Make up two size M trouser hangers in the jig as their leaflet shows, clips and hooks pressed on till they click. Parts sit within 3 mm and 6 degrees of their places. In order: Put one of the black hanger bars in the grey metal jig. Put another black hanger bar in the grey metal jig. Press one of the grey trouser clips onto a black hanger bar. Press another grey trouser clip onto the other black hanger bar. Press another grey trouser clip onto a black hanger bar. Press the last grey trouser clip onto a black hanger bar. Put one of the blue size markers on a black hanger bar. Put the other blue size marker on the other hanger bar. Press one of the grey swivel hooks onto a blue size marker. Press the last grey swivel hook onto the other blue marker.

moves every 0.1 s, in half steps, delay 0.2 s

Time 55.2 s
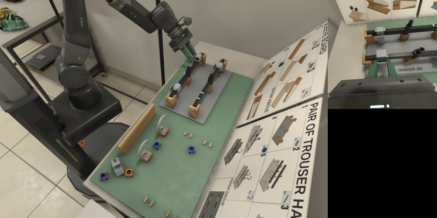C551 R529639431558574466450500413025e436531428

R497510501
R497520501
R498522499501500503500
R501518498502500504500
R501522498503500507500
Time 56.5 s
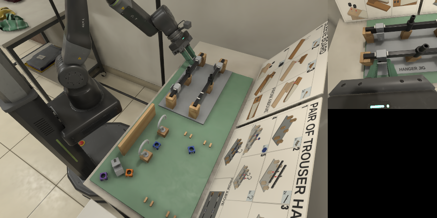C551 R529643431558574467450500414025e438532429

R498492499
hold
hold
R498502499
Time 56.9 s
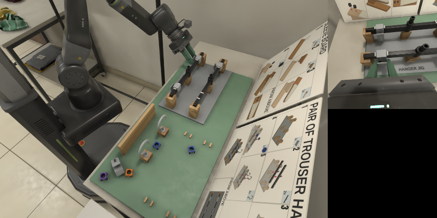C551 R529642431558575467450500414025e437532428

R498504499
R498504499
R498502499498500499510
R498500499498500499509
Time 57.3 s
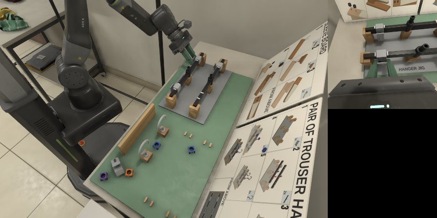C551 R529642431558575467450501414025e438532428

hold
hold
hold
R499500502
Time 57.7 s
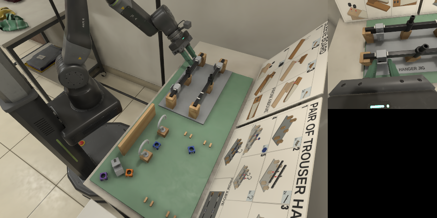C551 R529642431558574466450500414035e438532428

hold
hold
hold
R489472502
R479446503502500501503
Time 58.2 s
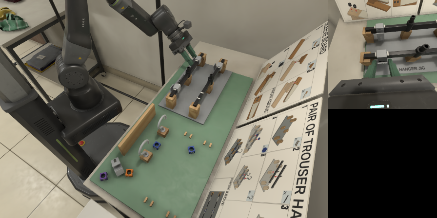C551 R529643431558574466450500414034e438532429

R465436481508502506500
R456446451515504510508
R449462422523506513500
R445478403527506518504
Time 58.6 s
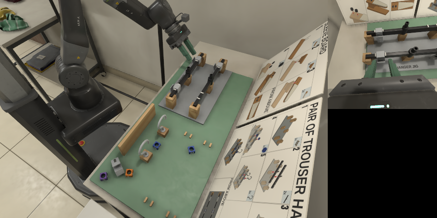C551 R525634430556576468449501414037e429528425

R443486392527508518500
R443490392525510519500
R441494393526510522500
R441498393526510522500
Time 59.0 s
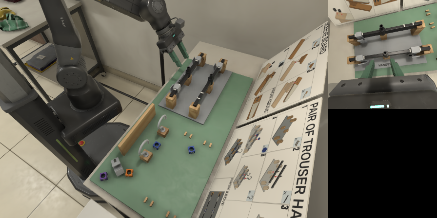C551 R512628407545588483444513418046e410523412

R443500392526510522500
R441502391525510524500
R440502392524510526500
R440502392524510526500
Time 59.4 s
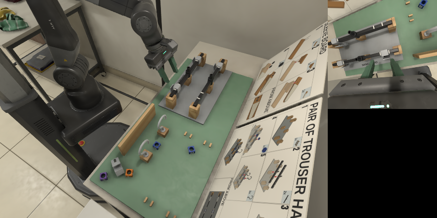C551 R501627387532595497437519424046e407523408

R441500391523510527500
R439500390520510528500
R439502390520512528500
R439502390520512528500
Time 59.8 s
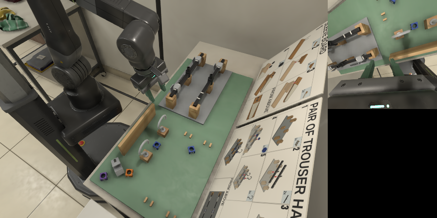C551 R489627364515598514429521433046e413524402

R439506390520510531500
R438508391519510532500
R438512391518510531500
R438514391516510530500
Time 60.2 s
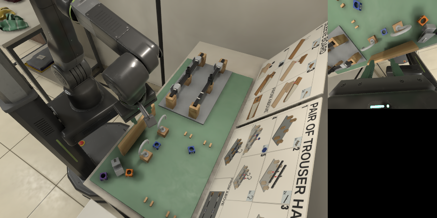C551 R476627341498596529421516441046e424528387

R441518398516508530500
R446524411514506529500
R460534444508504520500
R476542479503502509500
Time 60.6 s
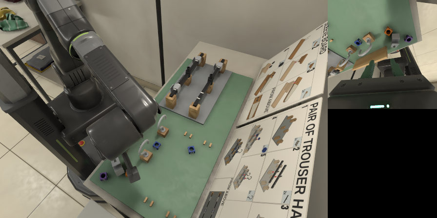C551 R463630318481589542414506449046e434538366

R489528498
R497510501499500502500
R499500502499500502500
hold
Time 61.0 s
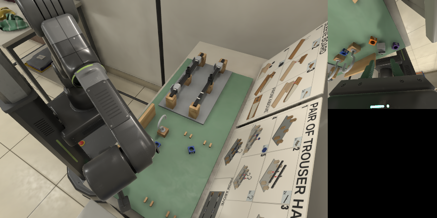C551 R457638310474584547413501451046e437544357

hold
R501498503
R501498506
R503498507
hold
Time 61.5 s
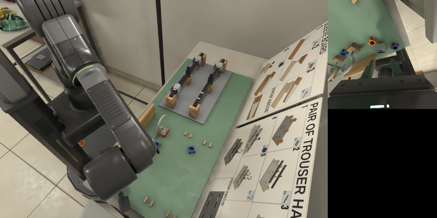C551 R457638310474584547413500451046e437544357

hold
hold
R496516507
R492534512
R493542514
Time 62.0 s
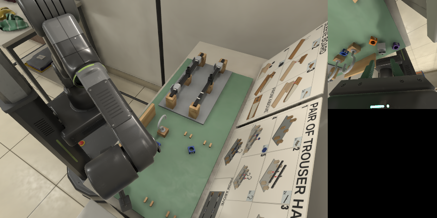C551 R457638310474584547413500451046e437544357

R494538513
R495532511
R496526509500500500500
R498514506
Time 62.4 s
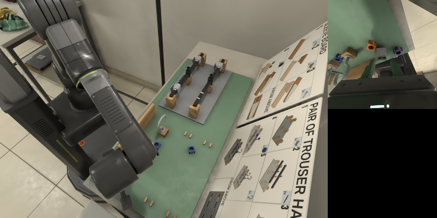C551 R456647313474584547413500451046e439546356

R499504504
hold
R499498502500500500460
R499498502500500500460
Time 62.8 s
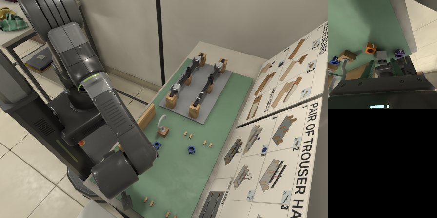C551 R456649314474584547413500451046e439546355

R499500502500500500460
hold
hold
R501498503500500500469
hold
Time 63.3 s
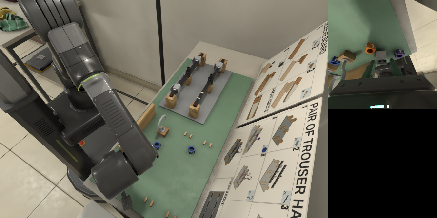C551 R456650314474584547413500451031e439546355

hold
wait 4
R499470502
R499440502
R501420503
